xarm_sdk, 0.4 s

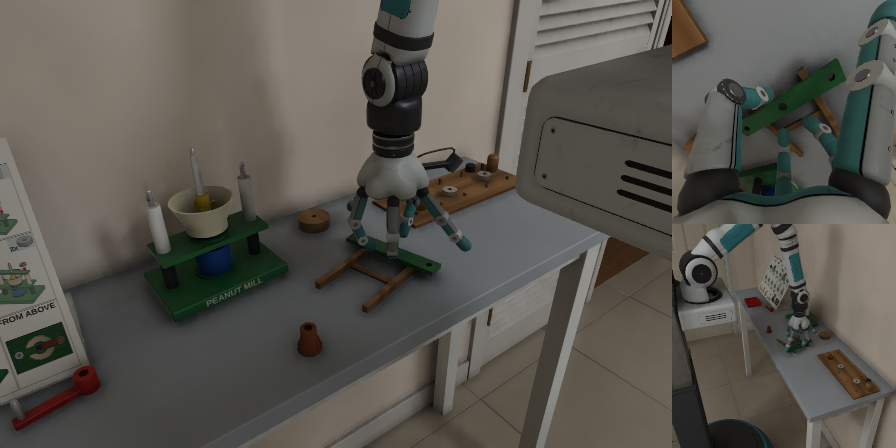R 488 43 893, 0 0 -100, -28 96 0, 50, tips 0 -33 146, 109 -35 132, 19 26 146, -20 27 147, -109 -35 133. Base. Camera -6 458 1288, 74 -46 -49, -55 -83 -4
arm.set_servo_cartesian([487.9, 43.2, 893.1, -180.0, 0.0, -163.9])
arm.set_gripper_position(270)
arm.move_thumb(0.0, -33.3, 146.4)
arm.move_index(109.5, -35.5, 132.3)
arm.move_middle(19.3, 26.4, 146.5)
arm.move_ring(-19.6, 26.9, 146.8)
arm.move_little(-109.2, -35.3, 132.6)
base.move(0.0, 0.0, 0.0)

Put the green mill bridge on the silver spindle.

arm.set_servo_cartesian([488.3, 43.5, 886.4, -180.0, -0.1, -163.9])
arm.set_gripper_position(271)
arm.move_thumb(0.0, -33.5, 146.5)
arm.move_index(112.5, -36.7, 129.1)
arm.move_middle(19.6, 26.6, 146.6)
arm.move_ring(-19.2, 27.3, 146.4)
arm.move_little(-112.4, -36.4, 129.3)
base.move(0.0, 0.1, 0.0)
